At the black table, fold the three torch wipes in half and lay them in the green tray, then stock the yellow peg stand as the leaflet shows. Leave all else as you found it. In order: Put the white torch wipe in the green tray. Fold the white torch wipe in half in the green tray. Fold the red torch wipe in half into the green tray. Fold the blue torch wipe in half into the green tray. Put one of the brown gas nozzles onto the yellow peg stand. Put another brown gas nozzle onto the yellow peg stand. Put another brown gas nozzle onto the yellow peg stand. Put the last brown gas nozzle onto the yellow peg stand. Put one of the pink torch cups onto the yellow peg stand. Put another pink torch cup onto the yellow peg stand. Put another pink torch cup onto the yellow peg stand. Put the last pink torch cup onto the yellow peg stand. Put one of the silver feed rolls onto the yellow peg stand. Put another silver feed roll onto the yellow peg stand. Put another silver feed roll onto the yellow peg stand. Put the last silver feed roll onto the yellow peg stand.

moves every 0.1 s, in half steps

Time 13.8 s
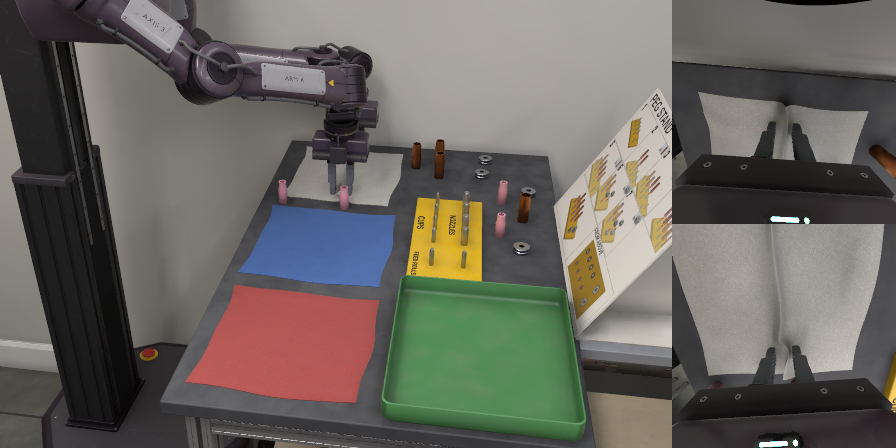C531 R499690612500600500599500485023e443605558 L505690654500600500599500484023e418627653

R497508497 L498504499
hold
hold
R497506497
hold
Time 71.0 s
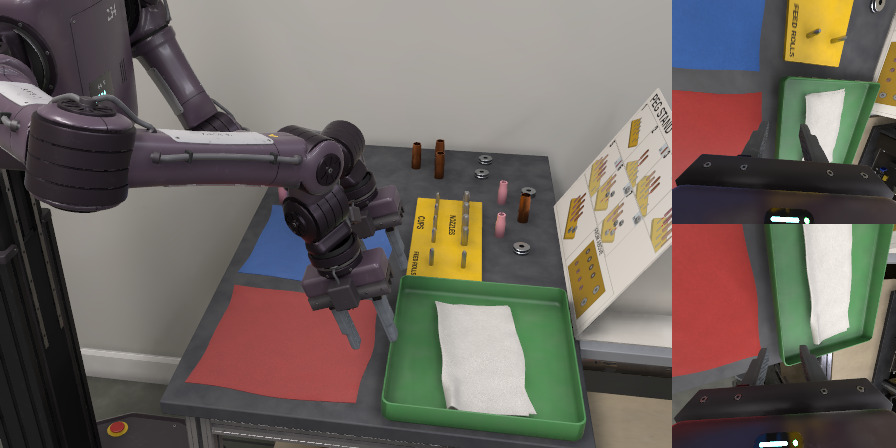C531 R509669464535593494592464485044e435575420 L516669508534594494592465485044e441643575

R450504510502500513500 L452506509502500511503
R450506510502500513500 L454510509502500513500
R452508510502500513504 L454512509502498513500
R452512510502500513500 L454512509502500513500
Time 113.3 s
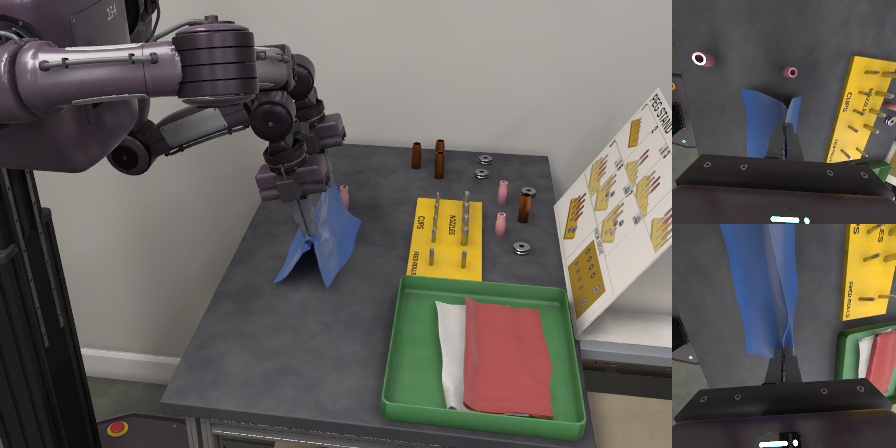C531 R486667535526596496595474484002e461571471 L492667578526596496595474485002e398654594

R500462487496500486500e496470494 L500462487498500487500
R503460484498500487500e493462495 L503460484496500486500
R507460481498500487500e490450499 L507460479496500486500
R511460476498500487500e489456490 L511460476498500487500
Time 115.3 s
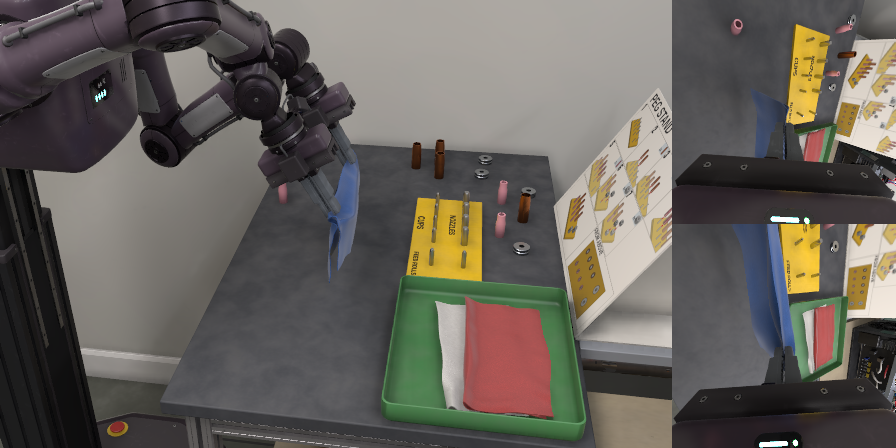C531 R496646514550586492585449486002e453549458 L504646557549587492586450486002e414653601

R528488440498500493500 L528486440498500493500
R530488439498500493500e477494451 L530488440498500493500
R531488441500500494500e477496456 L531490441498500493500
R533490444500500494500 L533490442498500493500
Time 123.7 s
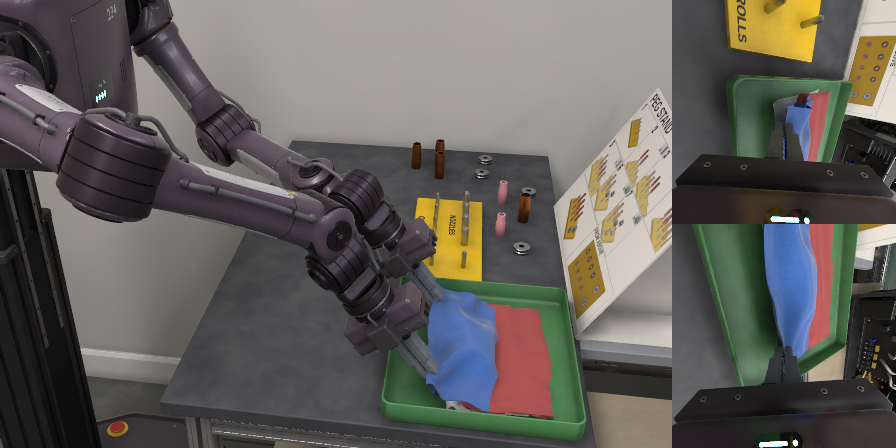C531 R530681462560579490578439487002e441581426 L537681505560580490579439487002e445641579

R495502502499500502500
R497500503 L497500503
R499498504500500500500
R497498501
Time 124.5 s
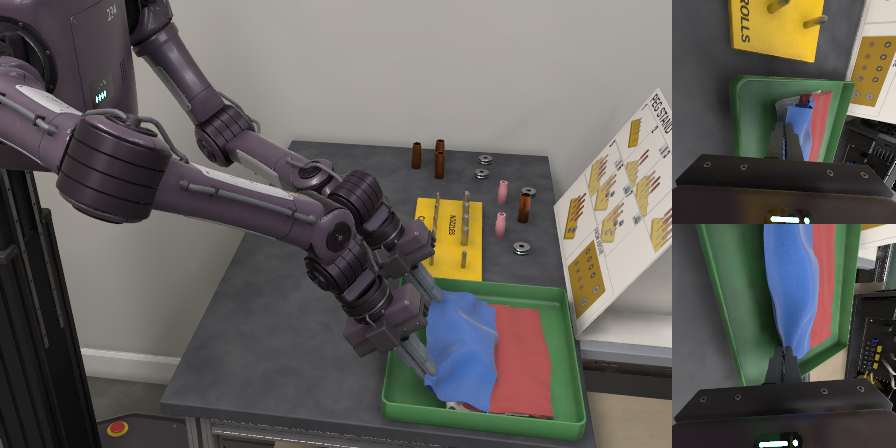C531 R529681462559580490579440487002e441582426 L536681505559580490579440487002e445642579

hold
hold
hold
R499494502 L501492503
R504488501501500498500 L504486501501500498500
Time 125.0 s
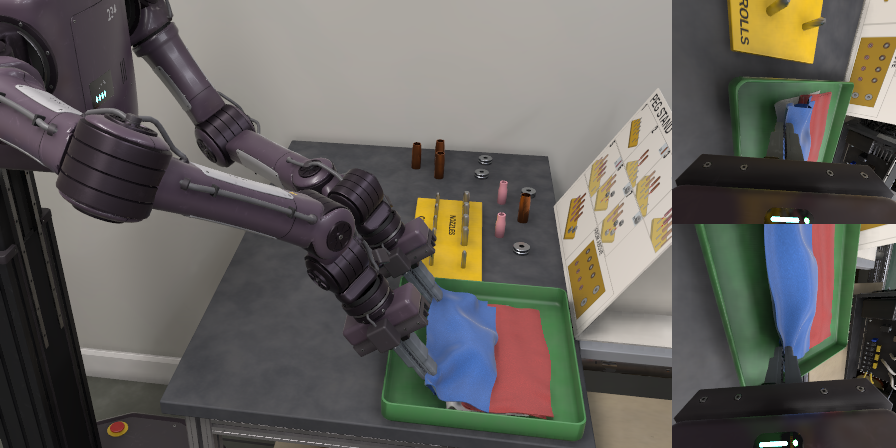C531 R530680462560580490579440487002e441581426 L537680505560580490579440487002e445642580

R506480500 L506480500499500497500
R509476499499500497500 L510478501499500497500
R513472498498500495500 L513472500499500496500
R515470499 L515470499499500496500
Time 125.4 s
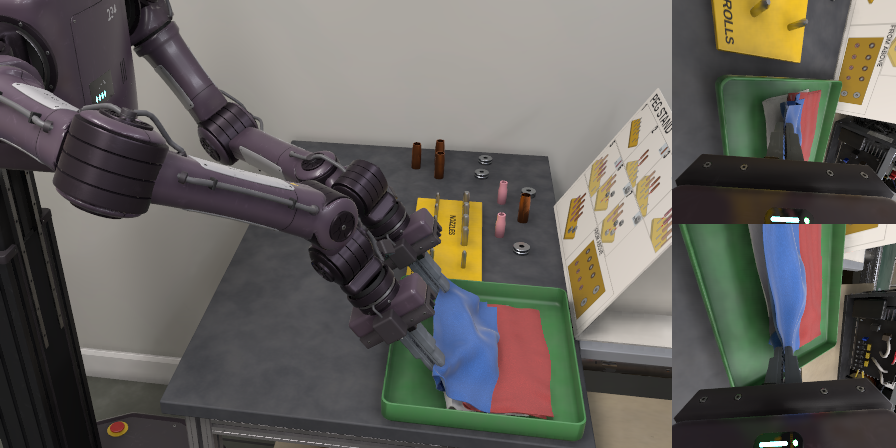C531 R533675461562578490577437488002e441580425 L539675505562578490577438487002e447641579

R515468499499500496500 L517468500499500496500
R518468498499500496500 L518468498499500496500
R520466498499500496500 L520466498499500496500
R520464498499500496500e508486507 L520464498499500496500
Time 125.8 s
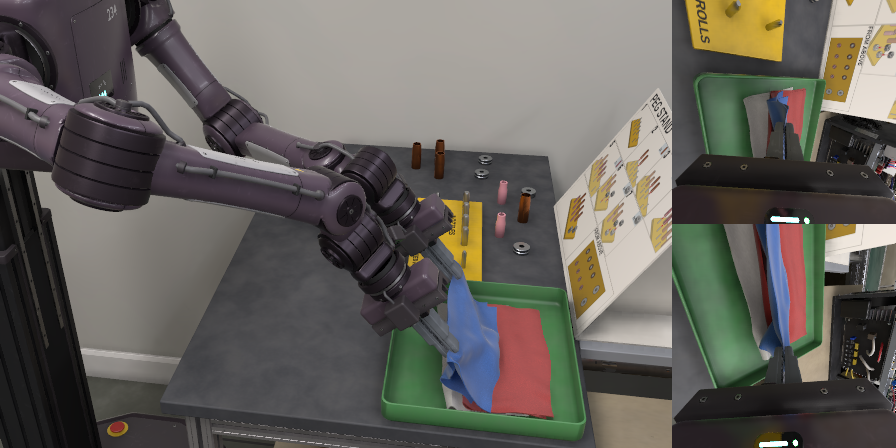C531 R537668460564576490575435488002e441578425 L544668504564576490575435488002e449639578

R520462498499500496500 L520464498498500495500
R522458497498500493500 L524458498498500493500
R527454497498500493500 L526454499498500493500
R529452497498500493500 L529450497498500493500
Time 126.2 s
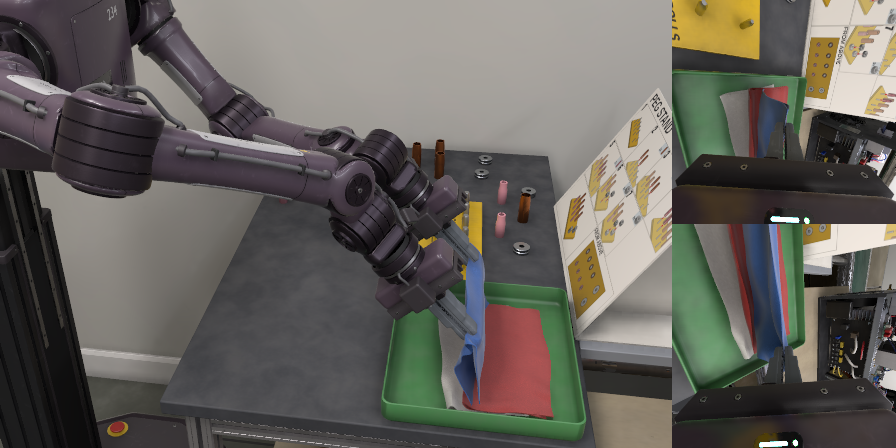C531 R543660459567573489572432488002e441574426 L550659503567573489572432489002e452636576

R530452498500500494500 L529454497500500494500
R530456498500500494500 L530458498500500494500
R531468496498500493500 L530468498498500493500
R531480496498500493500e517496519 L531480496498500493500
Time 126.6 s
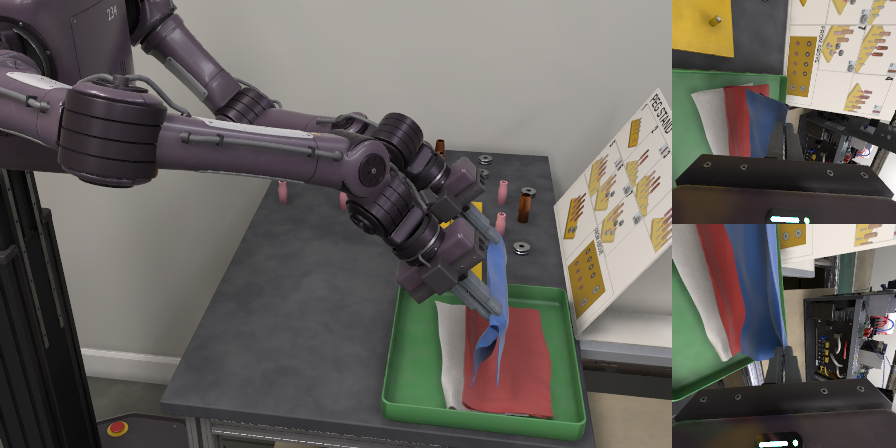C531 R550652458571570489569429489002e442572427 L557652502570570489569429489002e456631573

R533490497498500493500 L533490497498500493500
R533494497498500493500 L533494497498500493500e517476487
R533498497498500493500 L533496497498500493500e517474487
R535496497498500493500 L533498497498500493500
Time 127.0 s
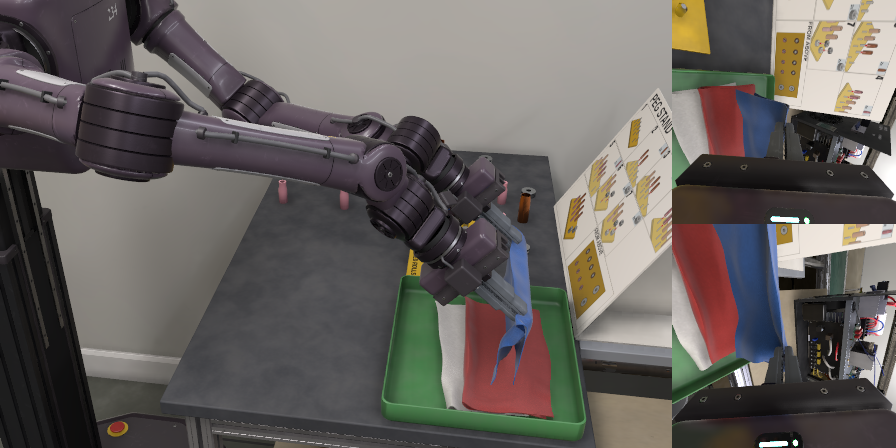C531 R558651457574567488566425490002e445573430 L565651500574567488566425489002e460627571

R534498495498500493500 L536498496498500493500
R536498496498500493500 L536498496498500493500
R534496495500500494500 L533498497498500493500
R530498498500500494500 L530498498
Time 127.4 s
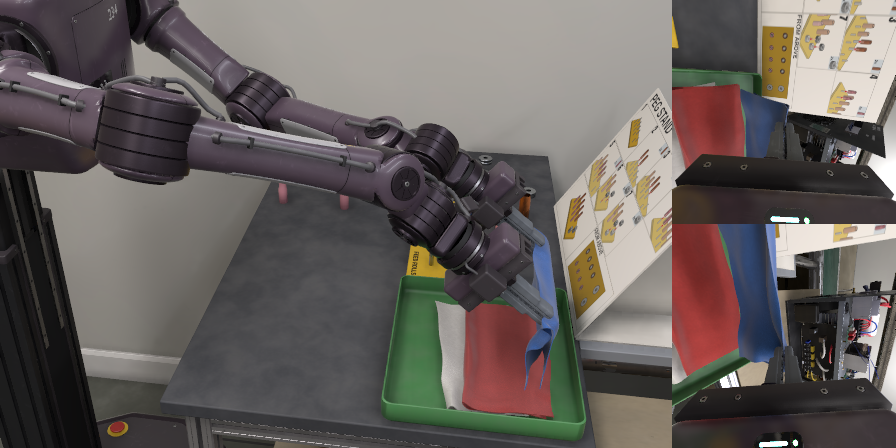C531 R566651455577563488562423490002e448576434 L573651499577563488562422490002e462622566

R524498498 L523496500499500496500
R517498500499500496500 L517496500
R508496501
hold
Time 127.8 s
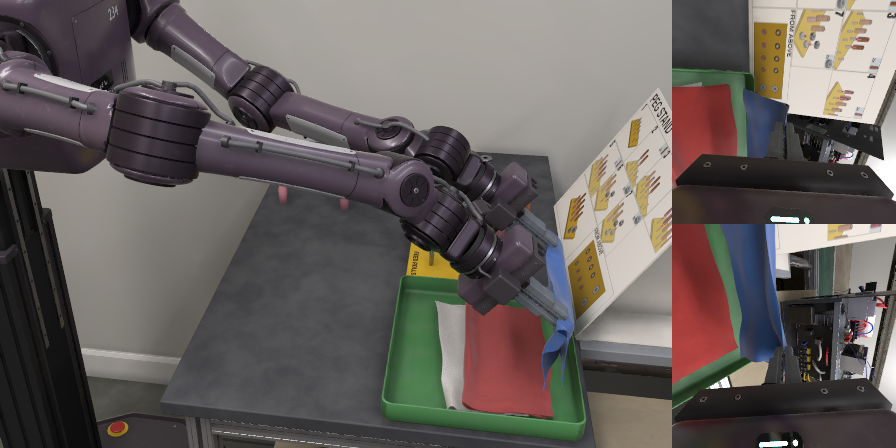C531 R570651455578561488561421490002e450578437 L577651498578562488561421490002e464618563

hold
hold
hold
hold
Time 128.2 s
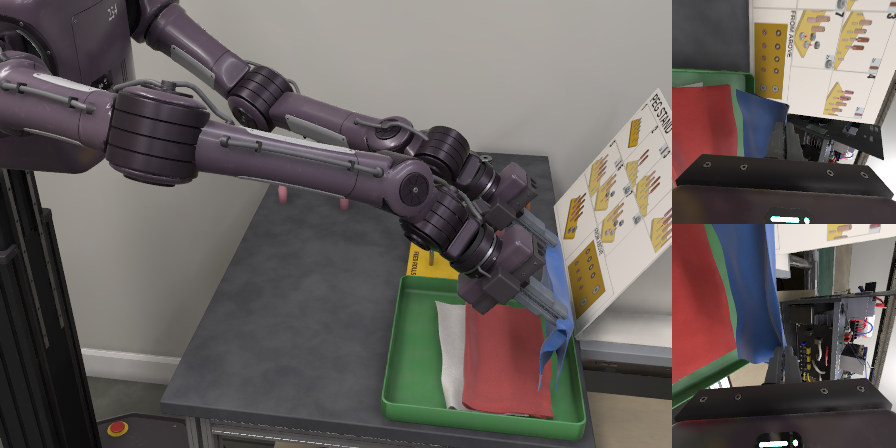C531 R570651455578561488561421490002e450577437 L577651498578562488561421490002e464618563

hold
L496498505
hold
hold
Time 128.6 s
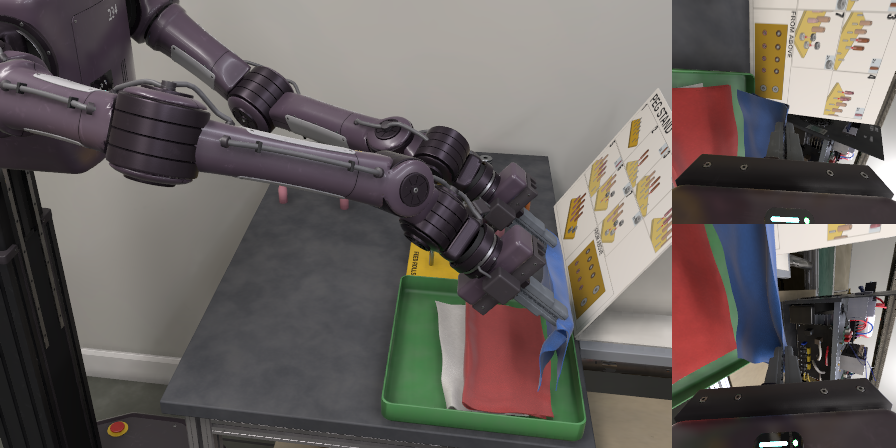C531 R570651455578561488561421490002e450577437 L577651499578562488561421490002e464618564

hold
hold
hold
hold
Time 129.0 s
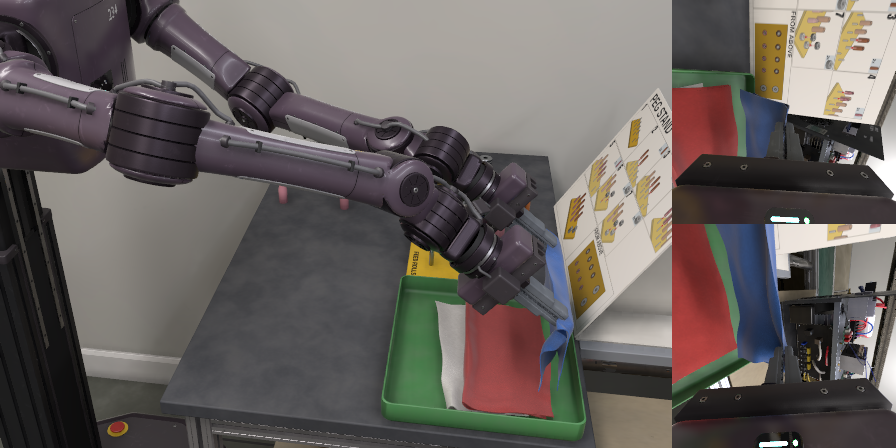C531 R570651455578561488561421490002e450577437 L577651499578562488561422490002e464618564

hold
hold
hold
hold
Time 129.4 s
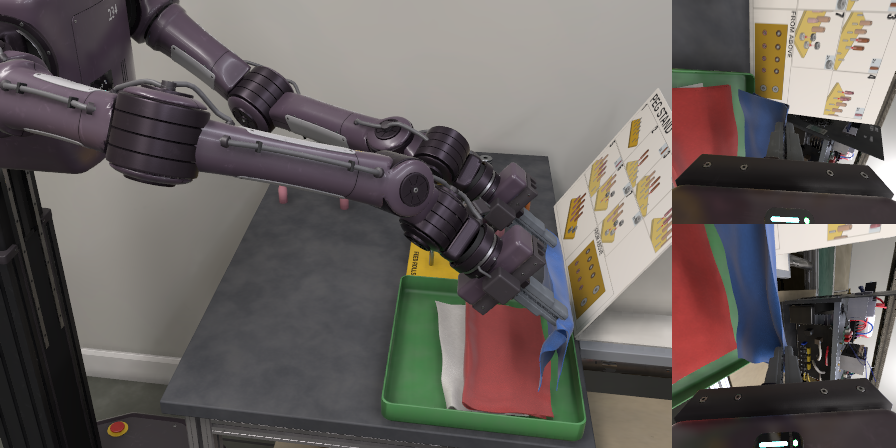C531 R570651455578561488561421490002e450577437 L577651499578562488561421490002e464618564

hold
hold
R497502503 L499502504
R496508505 L498506506
R496512505 L495510507499500497500
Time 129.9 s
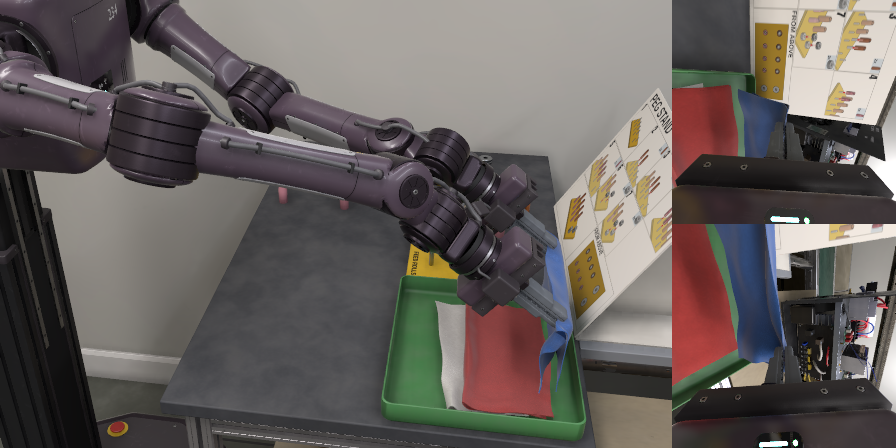C531 R570652455578561488561421490002e450578437 L577652499578562488561422490002e464618563

R496514505498502499500 L493516508
R494516506 L493516508
R491516507 L493514508
R490512505 L491512507
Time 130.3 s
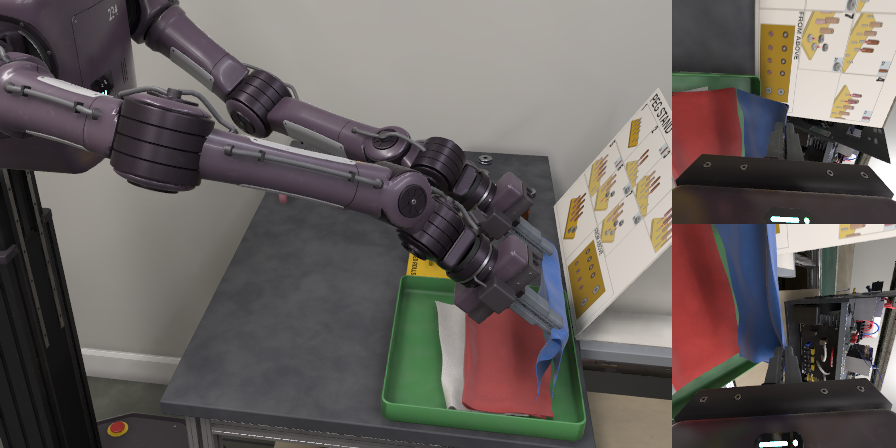C531 R569656456578561487561421490002e450580438 L576656500578561488560421490002e462620564

R490510503499500502500 L488510504
R488508504 L486508504
R485508505 L485508507
R482506504 L482508509
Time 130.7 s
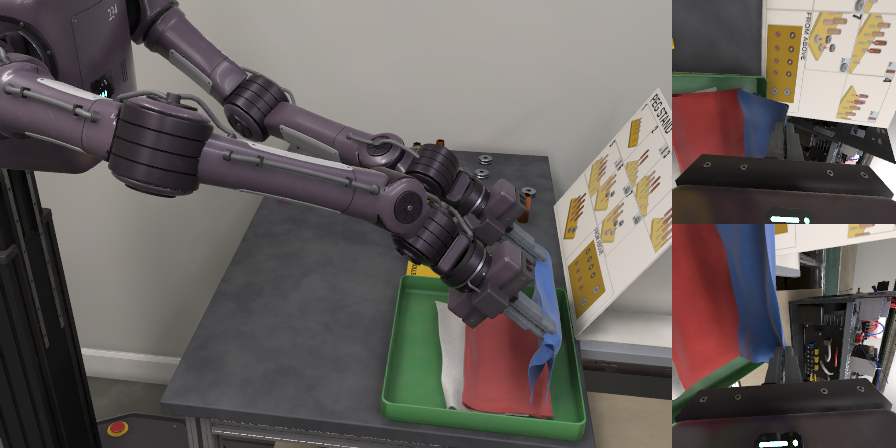C531 R567659456577562487561422490002e450581437 L574659500578561488560421490002e461623566

R481506506e501500498 L481506506
R481504506e502496501 L481504506
R482504504 L481504506
R481502506 L483504507e500506511
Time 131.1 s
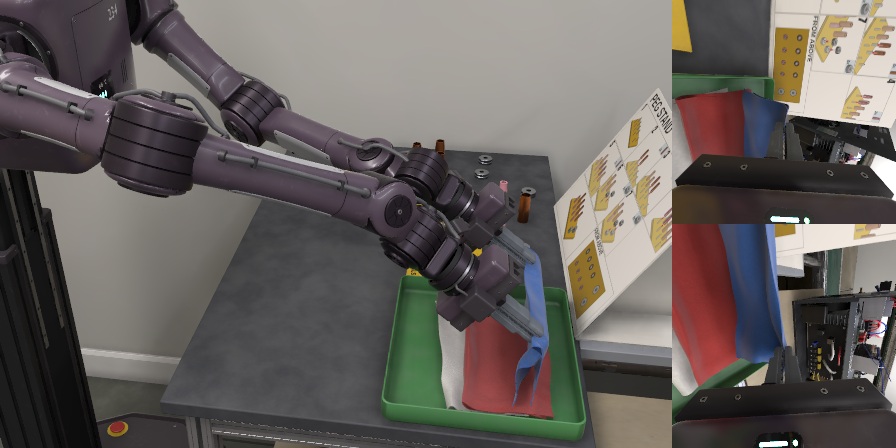C531 R563660457577562487561422490002e449580435 L570660501578561488560421490002e459627568

R481504506 L481504506499500502500e500506511
R481502506499500502500 L478504507e495506507
R479502505 L478502507501500503500e494506504
R477502505501500503500 L478502507
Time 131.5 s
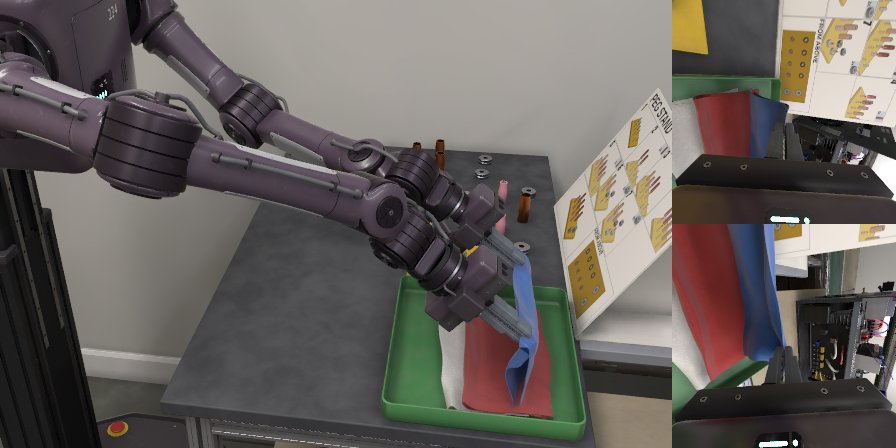C531 R559661458577563487562422490002e447579433 L566662502577562488562422490002e458629572

R475504504 L477502505
R477500505 L477500505499500502500
R479500505499500502500 L479500505
R483500505 L483500507
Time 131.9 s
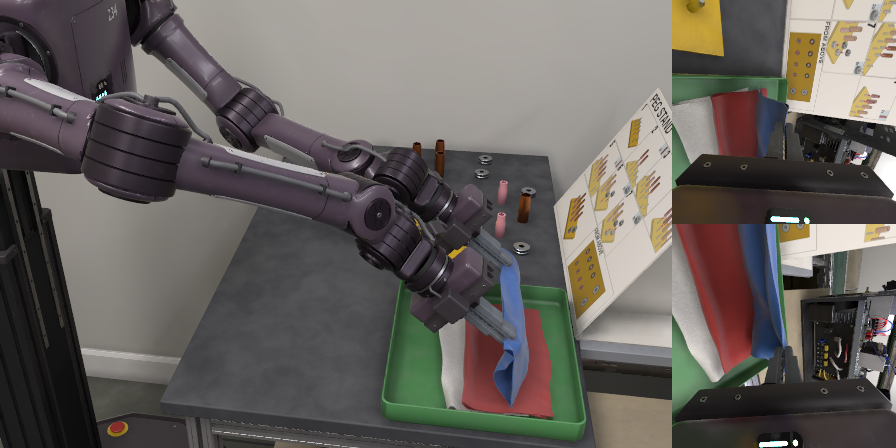C531 R555662458576564487563423490002e446579431 L562662502576564488563423490002e456632574

R488498504 L487498506500500500500
R492498504
hold
hold
hold
